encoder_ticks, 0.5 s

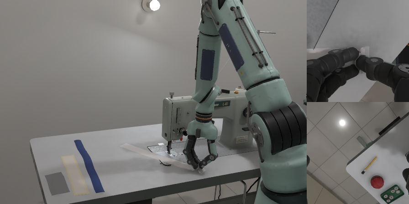R joints -34 45 -2 76 -41 84 -75, 592 60 1028, 0 0 -100, 0 100 0, 152, tips 0 -92 177, 15 90 178, -15 90 178. L joints 30 20 -14 131 -38 20 64, 342 491 788, 1 0 -100, -15 -99 0, 0, tips 0 8 172, 15 -8 176, -15 -9 175. Torso joints 477. Camera -909 211 1427, 89 34 -30, 37 -93 4
1659,2555,2023,2915,1587,3006,1195,152,0,-92,177,15,90,178,-15,90,178,2392,2279,1888,3539,1616,2281,2771,0,0,8,172,15,-8,176,-15,-9,175,477

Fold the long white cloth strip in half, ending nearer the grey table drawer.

1659,2555,2023,2915,1587,3006,1195,152,0,-92,177,15,90,178,-15,90,178,2487,2130,1939,3515,1669,2455,2461,0,0,4,172,15,-4,175,-15,-5,175,477
